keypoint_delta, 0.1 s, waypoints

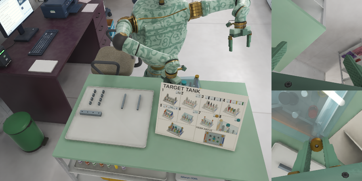R 132 945 874, 0 100 -2, 63 -1 -77, 22. L 574 825 1088, 10 92 -37, 96 0 28, 110. Base. Camera 1056, -6 73 68, 100 8 0

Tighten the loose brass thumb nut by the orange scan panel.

R499499499491500511509500489 L499500499500499502500500502 B500500500
